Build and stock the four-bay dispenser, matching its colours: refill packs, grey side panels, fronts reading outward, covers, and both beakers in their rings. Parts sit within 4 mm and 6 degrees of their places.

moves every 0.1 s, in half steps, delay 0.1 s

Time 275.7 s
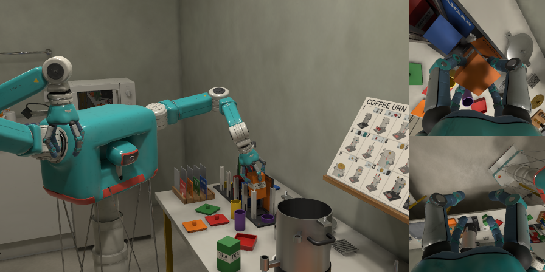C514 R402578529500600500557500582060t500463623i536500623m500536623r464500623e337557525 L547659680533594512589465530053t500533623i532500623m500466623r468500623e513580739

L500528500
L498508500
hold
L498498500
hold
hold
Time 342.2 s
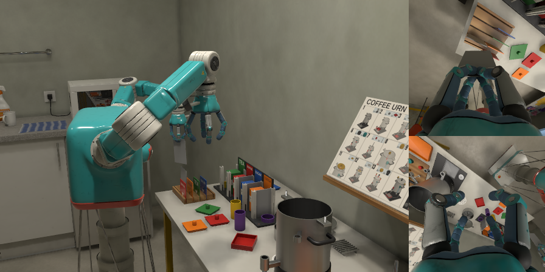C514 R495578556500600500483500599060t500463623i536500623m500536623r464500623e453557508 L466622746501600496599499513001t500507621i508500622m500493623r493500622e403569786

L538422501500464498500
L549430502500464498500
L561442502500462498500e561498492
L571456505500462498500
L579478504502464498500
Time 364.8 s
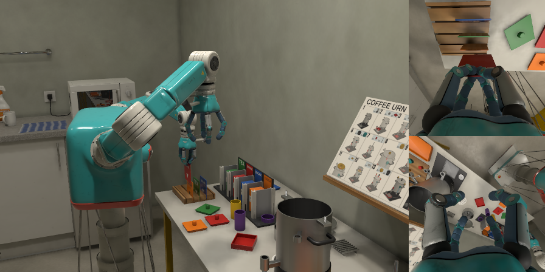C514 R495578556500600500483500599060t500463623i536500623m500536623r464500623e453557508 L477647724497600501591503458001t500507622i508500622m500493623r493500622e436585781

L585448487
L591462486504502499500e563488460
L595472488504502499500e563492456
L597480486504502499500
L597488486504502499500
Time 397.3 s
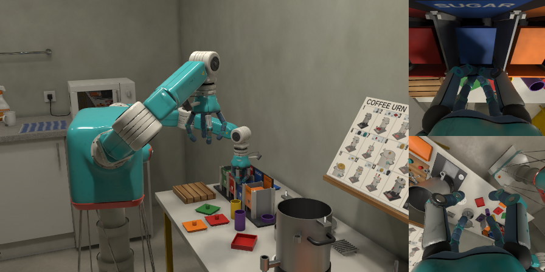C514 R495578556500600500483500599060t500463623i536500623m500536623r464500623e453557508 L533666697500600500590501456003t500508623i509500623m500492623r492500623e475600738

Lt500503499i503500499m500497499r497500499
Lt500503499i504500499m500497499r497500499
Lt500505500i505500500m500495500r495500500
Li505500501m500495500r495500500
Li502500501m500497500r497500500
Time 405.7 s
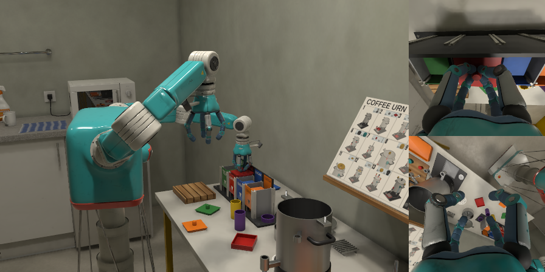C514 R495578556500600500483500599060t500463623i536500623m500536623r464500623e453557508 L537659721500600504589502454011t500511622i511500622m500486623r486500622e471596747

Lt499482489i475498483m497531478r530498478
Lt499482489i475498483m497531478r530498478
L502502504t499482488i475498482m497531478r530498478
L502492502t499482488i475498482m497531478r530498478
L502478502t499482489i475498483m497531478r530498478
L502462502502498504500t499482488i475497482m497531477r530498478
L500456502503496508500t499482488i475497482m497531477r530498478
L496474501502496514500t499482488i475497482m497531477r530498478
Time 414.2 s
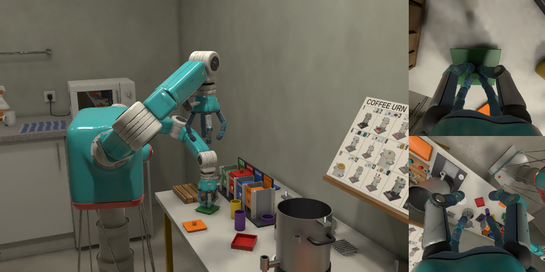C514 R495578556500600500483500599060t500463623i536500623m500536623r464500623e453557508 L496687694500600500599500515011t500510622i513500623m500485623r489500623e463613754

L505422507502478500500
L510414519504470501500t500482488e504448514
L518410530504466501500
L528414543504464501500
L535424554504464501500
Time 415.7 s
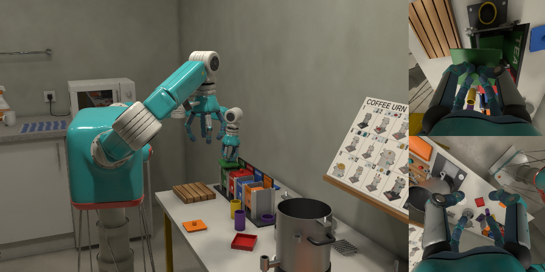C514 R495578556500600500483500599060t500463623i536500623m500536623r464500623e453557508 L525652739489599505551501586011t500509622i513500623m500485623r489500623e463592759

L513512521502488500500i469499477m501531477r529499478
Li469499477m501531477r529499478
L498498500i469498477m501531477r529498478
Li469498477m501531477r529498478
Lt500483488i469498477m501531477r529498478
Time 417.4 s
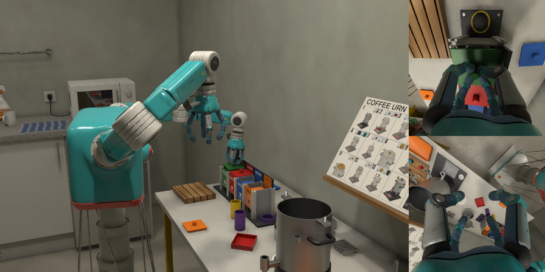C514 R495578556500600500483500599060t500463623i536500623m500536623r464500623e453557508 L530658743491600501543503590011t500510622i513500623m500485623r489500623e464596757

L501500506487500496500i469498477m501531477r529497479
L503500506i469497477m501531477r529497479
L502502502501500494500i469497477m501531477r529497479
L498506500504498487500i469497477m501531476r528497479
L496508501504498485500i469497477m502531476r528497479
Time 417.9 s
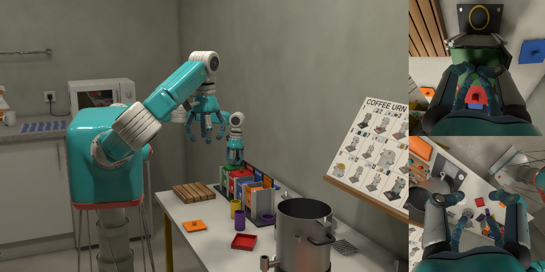C514 R495578556500600500483500599060t500463623i536500623m500536623r464500623e453557508 L530660744498600498543503590011t500510622i513500623m500485623r489500623e461597761

L496506499503500490500i469497477m502531476r528497479
L496502499i469497477m502531477r528497479
Li469497477m502531477r528497479
Li469497477m502531477r528497479
Li469497477m502531477r528497479
Li469497477m502531477r528497479
Li469497477m502531477r528497479
Lt500487492i476498484m501525484r522498486
Lt500495498i491499496m501509496r508499496
Lt500501500i501500500m500499500r499500500
Lt500502500i502500500m500498500r498500500
Lt500503500i503500500m500497500r497500500
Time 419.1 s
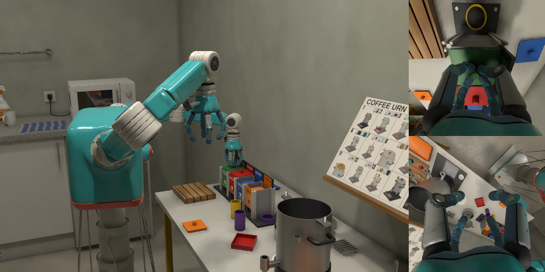C514 R495578556500600500483500599060t500463623i536500623m500536623r464500623e453557508 L529660743501600498543501590016t500512622i515500623m500483623r487500623e459597763

Lt500504500i503500500m500497500r497500500
Lt500506500i505500500m500496500r494500500
Li505500500m500498500
Lt500504500i505500500m500501500
Lt500502501m500501500
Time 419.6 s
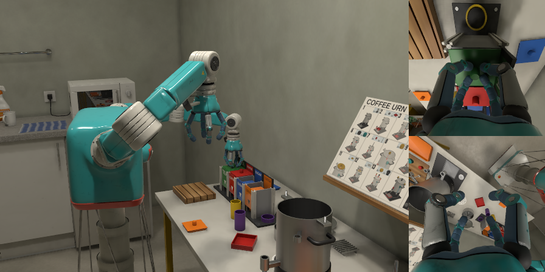C514 R495578556500600500483500599060t500463623i536500623m500536623r464500623e453557508 L529661744501600498543501590025t500518622i520500623m500479623r482500623e459597763

L500494500
L498478498i500500501
L496460497t500503500i501500500m500497500r496500500
L486452484500508500500
L475456465500518500500r497500500
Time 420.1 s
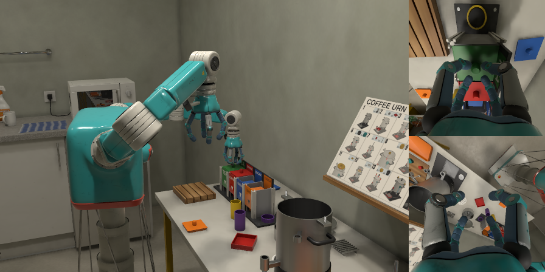C514 R495578556500600500483500599060t500463623i536500623m500536623r464500623e453557508 L527653741501600498546501589030t500522623i522500623m500478623r478500623e459594764

L467476444500528500500
L461498430500534500500
L458512425502538502500
L460516424502538502500
L460516424500538500500
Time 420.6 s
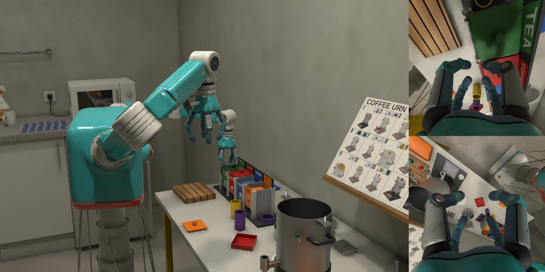C514 R495578556500600500483500599060t500463623i536500623m500536623r464500623e453557508 L518654724500600499570500572031t500522623i523500623m500477623r477500623e458594765

L460518424498538500500
L460520424500538500500
L460520424500538500500
L460520424500538500500
L460520426500538500500
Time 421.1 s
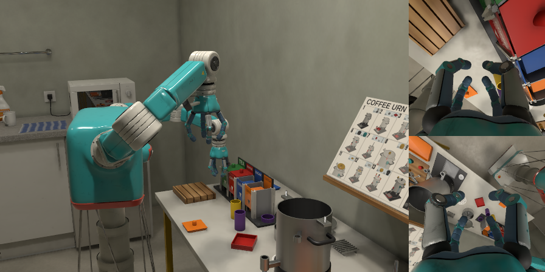C514 R495578556500600500483500599060t500463623i536500623m500536623r464500623e453557508 L508660704500600499590500543031t500522623i523500623m500477623r477500623e462597760

L460520426500538500500
L460522426502538500500
L460522424502538500500
L460522424500538500500
L460522426500536502500e526512452
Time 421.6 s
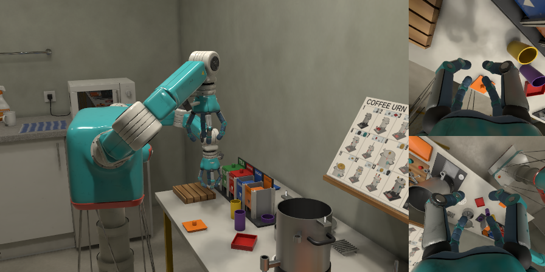C514 R495578556500600500483500599060t500463623i536500623m500536623r464500623e453557508 L496667682500600500600500505031t500522623i523500623m500477623r477500623e468602750

L460522426500538500500
L460522424500538500500
L460522426500538500500
L460522426500538500500
L461524428500536500500
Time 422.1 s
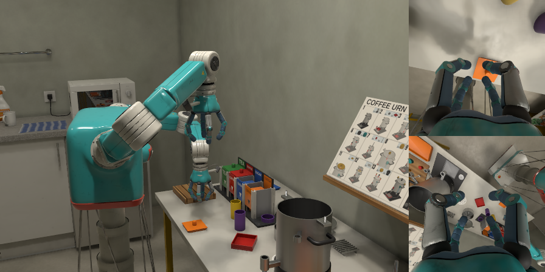C514 R495578556500600500483500599060t500463623i536500623m500536623r464500623e453557508 L487673664500600500596500474031t500522623i523500623m500477623r477500623e475607734

L466520438500530500500
L474514451500524500500
L486506472500514500500
L495500491500506500500
L498498500
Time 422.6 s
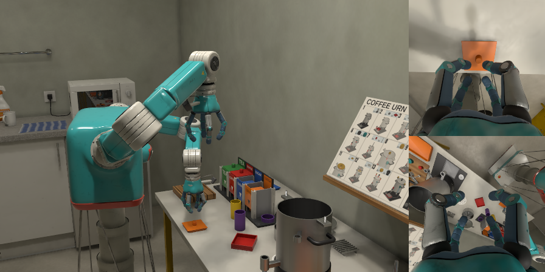C514 R495578556500600500483500599060t500463623i536500623m500536623r464500623e453557508 L481676654500600500590500456031t500522623i523500623m500477623r477500623e477609724

L498498500
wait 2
L500518498
L501538496500502500500
L501552496
L502552498t500496500i497500500m500504500r504500500
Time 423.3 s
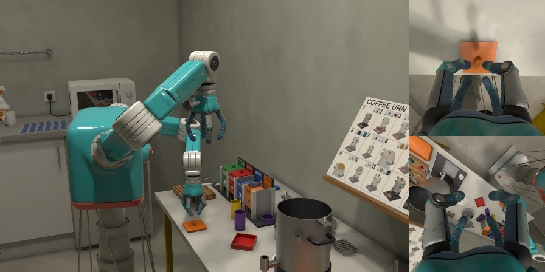C514 R495578556500600500483500599060t500463623i536500623m500536623r464500623e453557508 L482684653499600500590501455031t500522623i523500623m500477623r477500623e476613723

L500544498t500495500i496500500m500505500r505500500
L500528500t500495500i496500500m500505500r505500500
L500514500t500495500i496500500m500505500r505500500
Lt500495500i496500500m500505500r505500500
Lt500495500i496500500m500505500r506500500
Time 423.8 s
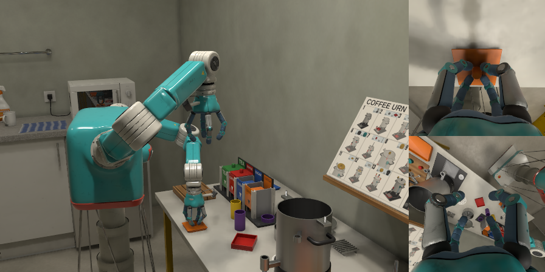C514 R495578556500600500483500599060t500463623i536500623m500536623r464500623e453557508 L482691653500600500590500455018t500515623i518500623m500484623r484500623e475618722

Lt500495500i495500500m500506500r506500500
Lt500500499i495500500m500501499r501500499
Lt500500499i495500500
L498496500t500493496i493500496m500510495r510500495
L498478500t500484492i483500489m500522488r522500488
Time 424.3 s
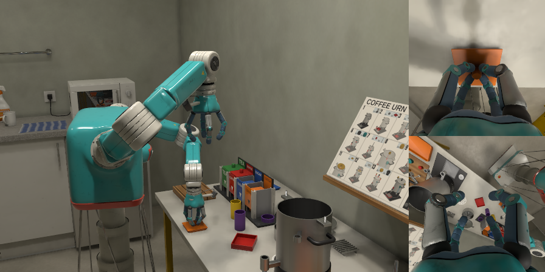C514 R495578556500600500483500599060t500463623i536500623m500536623r464500623e453557508 L482691653500600500590500455015t500513623i513500623m500485623r485500623e475618722

L501458504500502498500t500482490i479500486m500525485r527500484
L507444521500514498500t500484491i480500487r525500485
L513438541500528500500i481500488
L517436556500536502500
L519438566500538502500
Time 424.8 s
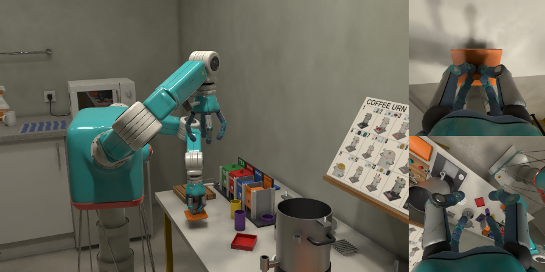C514 R495578556500600500483500599060t500463623i536500623m500536623r464500623e453557508 L484677660500600500581500441012t500511623i512500622m500486623r487500623e476608730

L521440570500538502500t500483491i480500487m499526484r526500483
L521444572500538500500t500481489i477500485m499529482r529500481
L522444574500538500500t500485491i481500488m499525485r525500484
L522446574500540502500m499525485
L522446574500540502500m499525485
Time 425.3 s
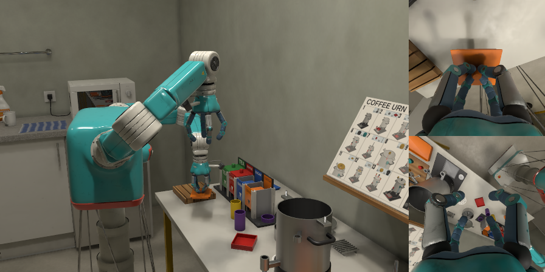C514 R495578556500600500483500599060t500463623i536500623m500536623r464500623e453557508 L490663680500600500555500416012t500511623i512500622m500486623r487500623e470595748

L522446574500538500500m499525485
L522446574500538500500m499525485
L522448574500540500500m499525485
L524448574500540500500m498525485
L522448576500538502500m498525485
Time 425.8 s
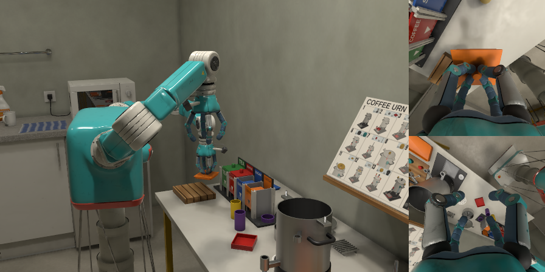C514 R495578556500600500483500599060t500463623i536500623m500536623r464500623e453557508 L498648702500600499518499402012t500511623i512500622m500486623r487500623e461585762

L522448576500538502500m498525485
L522450574500538500500m498525485
L518456562500534500500i481499488m498525485e473476522
L514466549500526500500i481499488m498525485r525499484e481478512
L508480527502514500500t499485491i481499488m498525485r525499484
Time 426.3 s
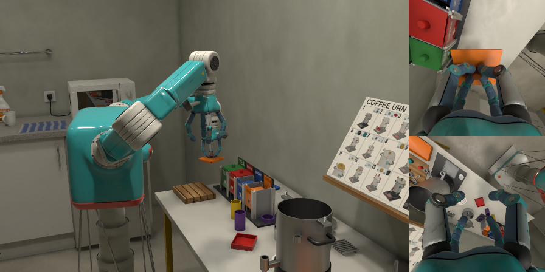C514 R495577556500600500483500599060t500463623i536500623m500536623r464500623e453557508 L503638718500600499491499400012t500511623i512500622m500486623r487500623e452579769

L501492510502506500500t499485491i481499488m498525484r525499484
Lt499485491i481499488m498525484r525499484
Lt499485491i481499488m497525484r525499484
Lt499485491i481499488m497525484r525499484
Lt499485491i481499488m497525484r525499484
Lt499485491i481499488m497525484r525499484
Lt499485491i481499488m497525484r525499484
Lt499485491i481499488m497525484r525499484 B500500499
Lt499485491i481499488m497525484r525499484 B502500492
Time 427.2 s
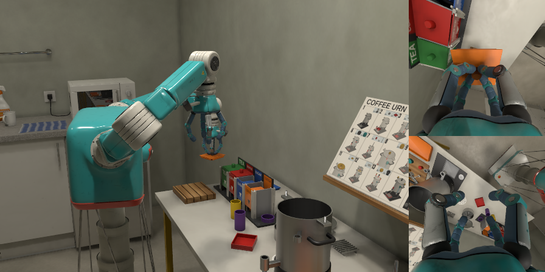C514 R495578556500600500483500599060t500463623i536500623m500536623r464500623e453557508 L503637719500600500488500401012t500511623i512500622m500486623r487500623e452578770

Lt499485491i481499488m497525484r525499484 B504500479
Lt499485491i481499489m497525485r525499484 B507500463
R496498497 L500496498t499485491i482499489m497525485r526499484 B510498449
L502498498t499485492i482499489m496525485r526499484 B512497439
Lt499485491i481499488m496525484r526499483 B513495433
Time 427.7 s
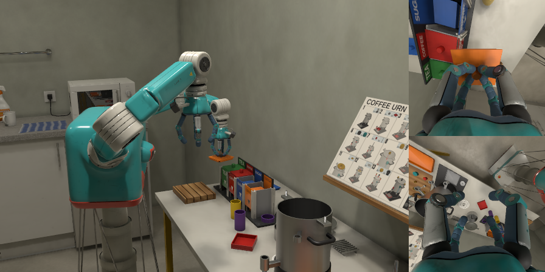C514 R486578545500600500498500600060t500463623i536500623m500536623r464500623e437557503 L518637705500600500474500403012t500511623i512500622m500486623r487500624e475578763

L500498498t499485491i481499488m496525484r526499483 B514494432
Lt499485491i482499488m496525484r526499483 B515491438
Lt499485491i482499488m496525484r526499483 B514489447
Lt499485491i482499489m496525484r526499483 B513487453
Lt499485491i482499489m496525484r526499483 B512485462
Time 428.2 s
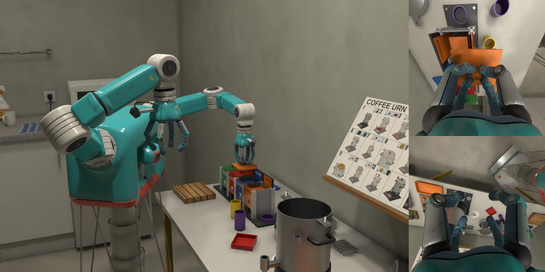C514 R463578529500600500527500596060t500463623i536500623m500536623r464500623e406557502 L539637672500600500447500415012t500511623i512500622m500486623r487500624e512578742

Lt499485491i482499489m496525484r526499483 B510483474
L500498500t499485491i482499489m496525484r526499483 B507482489
R500496502 Lt499485491i482499489m496525484r526499483 B505481499
L495494505t499485491i482499489m496525484r526499482
Lt499485491i482499489m496525484r526499482
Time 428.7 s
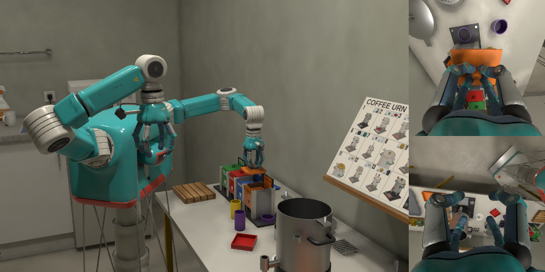C514 R461577527500600500530500595060t500463623i536500623m500536623r464500623e401557503 L543637667500600500444500417012t500511623i512500622m500486623r487500624e521578736

Lt499485491i482499489m496525484r527499482
Lt499485491i482499489m496525484r527499482
Lt499485491i483499489m496525484r527499482
L498498500t499485491i483499489m496525484r527499482
Lt499485491i483499489m496525484r527499482
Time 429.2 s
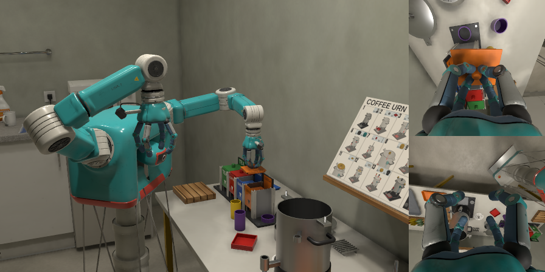C514 R461577526500600500530500595060t500463623i536500623m500536623r464500623e401557503 L543637667500600500444500417012t500511623i512500622m500486623r487500623e521578736

Lt499485491i483498489m496525484r527499482
Lt499485491i483498490m496525484r527499482
L498498500500502500500t499485491i483498490m496525484r527499482 B500500500
L499502504500512498500t499485491i483498490m496526484r527499482
L499504508498524498500t499485491i483498490m496526484r527499482
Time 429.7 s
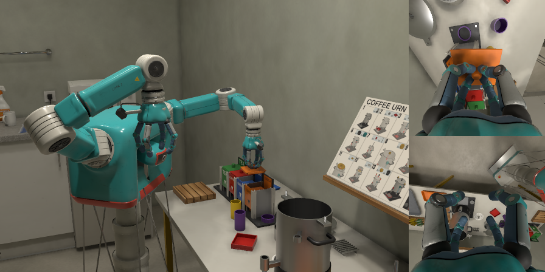C514 R461578527500600500530500595060t500463623i536500623m500536623r464500623e401557503 L542638668501600500441501419012t500511623i512500622m500486623r487500623e520579736

L501508510498532498500t499485491i483498490m495526484r527499482
L501510510498536498500t499485492i483498490m495526484r527498482
L501510510498536498500t499485492i483498490m495526484r527498482
L499508510498536498500t499485491i483498490m495526484r527498482
L499508510498536498500t499485491i483498490m495525484r527498482
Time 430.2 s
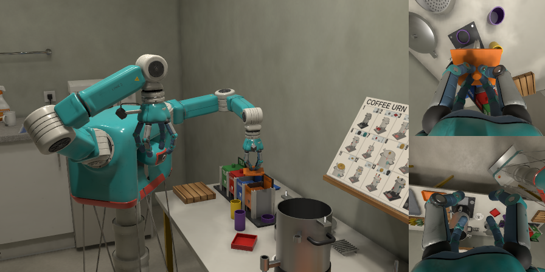C514 R462577527500600500530500595060t500463623i536500623m500536623r464500623e402557503 L543641670502600497417500444012t500511623i512500622m500486623r487500623e519581740

L501508510498536498500t499485491i483498490m495526484r527498482
L501510510496536499500t499485491i483498490m495526484r527498482
L499510510496536499500t499485491i483498490m495526483r527498481
L499510510498536498500t499485491i483498490m495526483r527498481
L501510510498536500500t499485491i483498490m495526483r527498481
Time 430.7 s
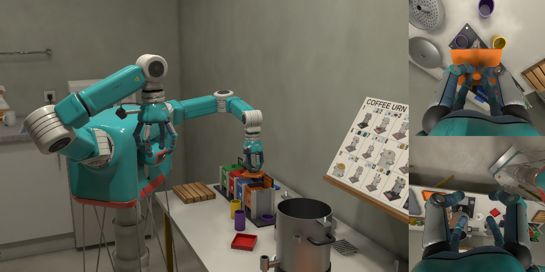C514 R462577527500600500530500595060t500463623i536500623m500536623r464500623e402557503 L544644673502600494404501472012t500511623i512500622m500486623r487500623e518583743

L501510510498536500500t499485491i483498490m495526483r527498481
L501508510496536501500t499485491i483498490m495526483r527498481
L499508510496536501500t499485491i483498490m495526483r527498481
L499510510496536501500t499485491i483498490m495526483r527498481
L501510510498536500500t499485491i484498490m495526483r528498481
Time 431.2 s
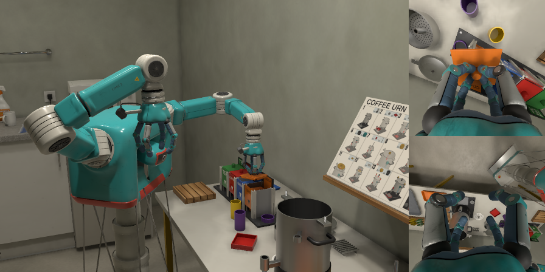C514 R462577527500600500530500595060t500463623i536500623m500536623r464500623e402557503 L544648675499600491400500508012t500511623i512500622m500486623r487500623e516585746

L501510510498536500500t499485491i484498490m495526483r528498481e495500509
L501508510496536501500t499485491i484498490m495526483r528498481
L501508510496534501500t499485491i483498490m495526483r528498481
L499508510498532500500t499485491i483498490m495526483r527498481
L499508508498530500500t499485491i483498490m495526483r527498481
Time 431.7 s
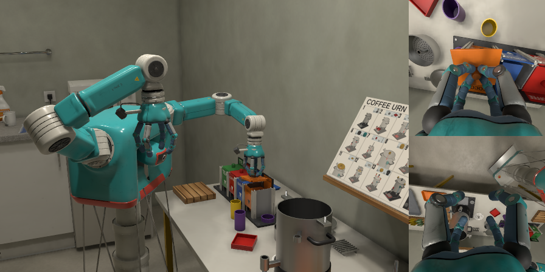C514 R462577527500600500530500595060t500463623i536500623m500536623r464500623e402557503 L545650678496599489407500536012t500511623i512500622m500486623r487500623e515586748

L499504504498520502500t499485491i483498490m495526483r527498481
L500500502t499485491i484498490m495526483r528498481
Lt499485491i484498490m495526483r528498481
Lt499485491i484498490m495526483r528498481
Lt498485491i484498490m495526483r528498481
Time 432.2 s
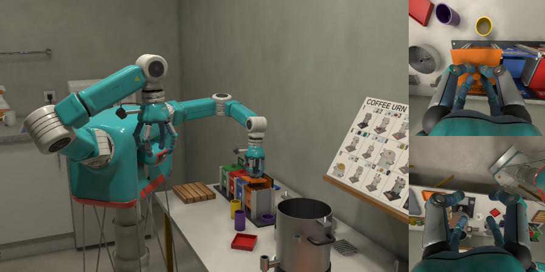C514 R462577527500600500530500595060t500463623i536500623m500536623r464500623e402557503 L545651678494599489410500544012t500511623i513500622m500486623r487500623e515587748

Lt498485491i483498490m495526483r527498481
Lt498485491i483498490m495526483r527498481
L498496500t498485491i484498490m495526483r527498481
L500498502500500498500t498485491i484498491m495526483r528498481
L511506509501500496500t498485491i484498491m495526483r528498481
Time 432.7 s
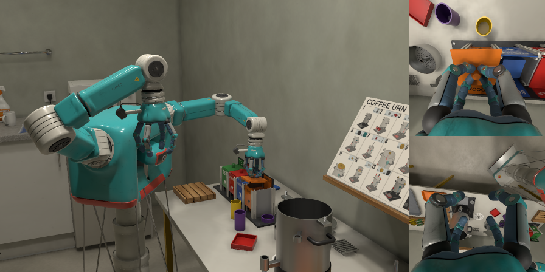C514 R462577527500600500530500595060t500463623i536500623m500536623r464500623e402557503 L545652678495599489410500544012t500511623i513500622m500486623r487500623e515587748

L520516516501502496500t498485491i484498491m495526483r528498481
L522520515t498485491i483498490m495526483r527498481
L517518510500500498500t498485491i483498490m495527483r528498481
L511514505t498484491i482498490m495527482r528498480
L502510502t498484490i482498489m495528481r529498479
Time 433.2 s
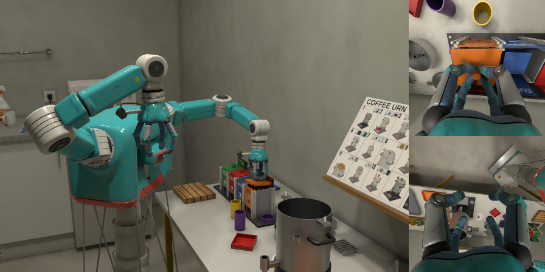C514 R462577527500600500530500595060t500463623i536500623m500536623r464500623e402557503 L550656681497599489411502545012t500511623i513500622m500486623r487500623e515589748

L498506502t498484490i481498489m495528481r529498479
L499502504502500500500t498483490i480498488m495529480r530498478
L500502502508500503500t498483490i480498488m495529480r530498478
L501502496517500504500t498482489i479498487m495530479r531498477
L503500496513500504500t498482489i479498487m495530479r531498477
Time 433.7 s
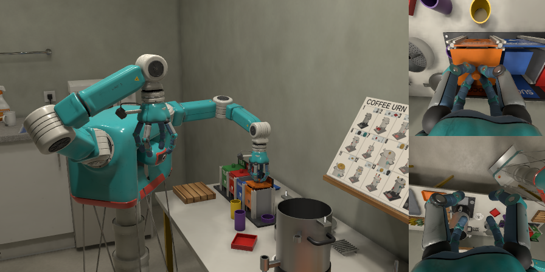C514 R462577527500600500530500595060t500463623i536500623m500536623r464500623e402557503 L550658681495600496411498545012t500511623i513500622m500486623r488500623e517590745

L506500499506500501500t498482489i478498486m495531478r532498476
L500504502503500494500t498481489i478498486m495531478r532498476
L498506502504500487500t498480487i476498484m495532476r533498474
L496508501504500487500t498479487i475498483m495533475r533498474
L496506499503500492500t498479487i475498483m495533475r532498475
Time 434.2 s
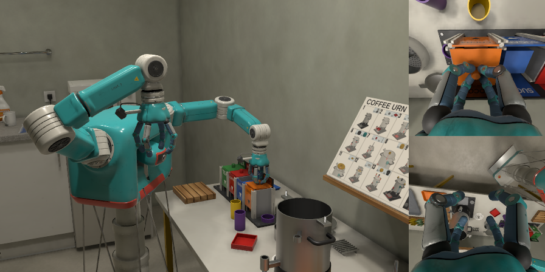C514 R462577526500600500530500595060t500463623i536500623m500536623r464500623e402557503 L550660681501600500411500545011t500511623i513500622m500486623r488500623e518590744

Lt498479487i475498483m495532476r531498476
L496498501500500498500t498480486i475498483m495532476r531498476
Lt498480486i475498483m495532476r531498476
L498500500t498480487i475498483m495532476r531498476
Lt498480487i475498483m495532476r531498476
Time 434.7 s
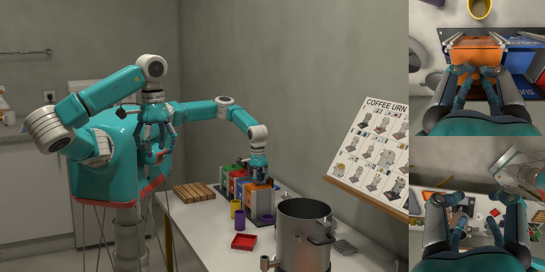C514 R462577527500600500530500595060t500463623i536500623m500536623r464500623e402557503 L550660681503600501411502545011t500511623i513500622m500486623r488500623e518590744

Lt498480487i475498483m495532476r531498476
Lt499484491i480498488m498526484r525498483
Lt500495498i493499497m498510496r509499496
Lt500501500i501500500m500499500r499500500
Lt500502500i502500500m500498500r499500500
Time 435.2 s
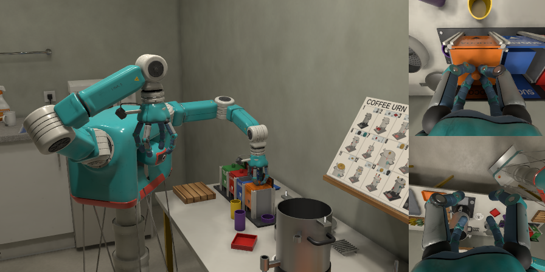C514 R461577526500600500530500595060t500463623i536500623m500536623r464500623e401557503 L550660681503600500411502545014t500512623i514500623m500485624r486500624e518590744

Lt500503499i503500499m500497499r498500499
Lt500504499i504500499m500497499r497500499
Lt500506500i506500501m500495500r494500500
Li504500501m500496500r495500500
L498494500t500504501i502500501m500498500r497500500
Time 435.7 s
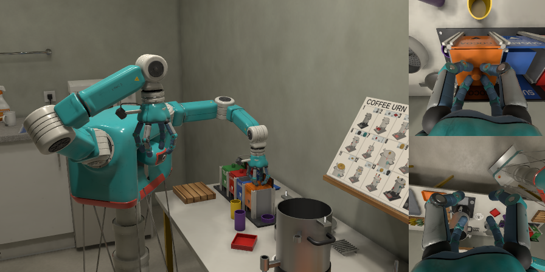C514 R462577526500600500530500595060t500463623i536500623m500536623r464500623e401557503 L550661681502600501411502545025t500519623i519500623m500480623r481500623e518590744

L498478500
L498458500t500504500i503500500m500498500r497500500
L496440502500492500500i503500500
L495430509500482500500t500502500m500498500
L503438526500472500500
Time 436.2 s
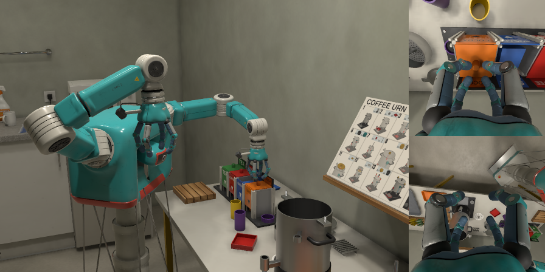C514 R462577526500600500530500595060t500463623i536500623m500536623r464500623e401557503 L549648682502600501407502537031t500523623i522500623m500478623r478500623e517585745

L512452545500466500500
L518472560498464500500
L521486568498462500500e474482534
L521498570500462500500
L521504568500462500500
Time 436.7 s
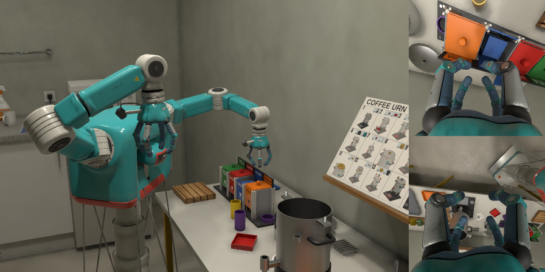C514 R462577527500600500530500595060t500463623i536500623m500536623r464500623e401557503 L554643697502600501400502507032t500523623i522500623m500478623r477500623e510580754

L519512568500462502500
L521514568500462500500
L521516568500464500500
L521518566500464500500
L521520566500462500500
